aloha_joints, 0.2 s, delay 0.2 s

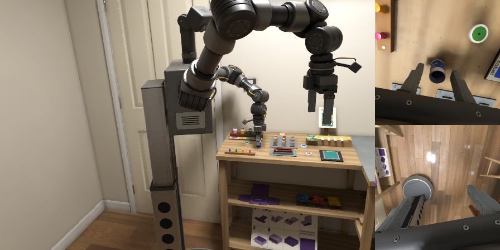R joints -20 137 25 104 -74 41 129, 440 -456 1334, 0 0 -100, 0 -100 0, 110. L joints 73 58 -107 103 -61 -15 -64, 418 417 892, 0 0 -100, 28 96 0, 52. Torso joints 883. Base. Camera 117 -1307 1611, -7 94 -32, 100 5 -8
[1.269, 1.019, -1.866, 1.791, -1.057, -0.266, -1.124, 0.48, -0.345, 2.394, 0.440, 1.823, -1.295, 0.720, 2.259, 1.00, 0.883, 0.000, 0.000, 0.000]

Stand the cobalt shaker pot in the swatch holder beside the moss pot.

[1.270, 1.019, -1.866, 1.795, -1.061, -0.272, -1.120, 0.21, -0.345, 2.394, 0.440, 1.824, -1.295, 0.720, 2.259, 1.00, 0.883, 0.000, 0.000, 0.000]
